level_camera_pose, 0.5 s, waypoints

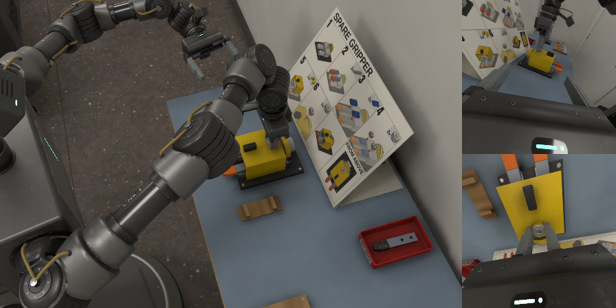R 51 1100 759, 0 100 0, -30 0 95, 24. L -82 1069 985, 51 12 -85, -85 -5 -52, 110. Base. Camera 1190, -4 84 55, 100 5 0
R513775440500600500470500595024 L480767496551512415415495448110 B500500500

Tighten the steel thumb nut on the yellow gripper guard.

R513775440500600500480500598039 L479767496
